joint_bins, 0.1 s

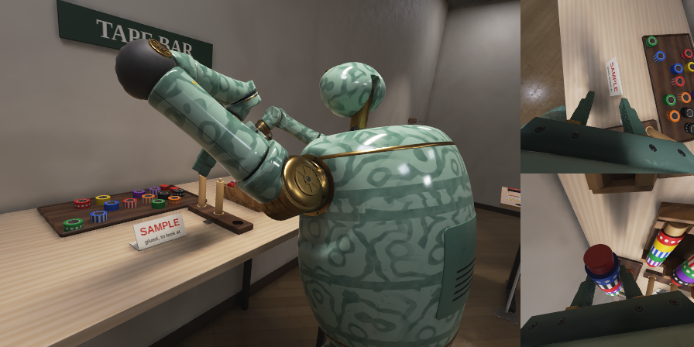R joints 104 22 -59 65 -113 88 82, 712 -55 173, 31 64 -70, -83 -18 -53, 41. L joints 163 47 -115 132 -117 140 98, 386 288 190, 9 49 -87, 98 -18 0, 46. Torso joints 170. Base. Camera -222 618 345, 74 -64 -22, -64 -77 8

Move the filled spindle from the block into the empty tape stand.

128 128 128 128 128 128 129 77 128 129 128 129 128 128 128 106 128 131 111 128
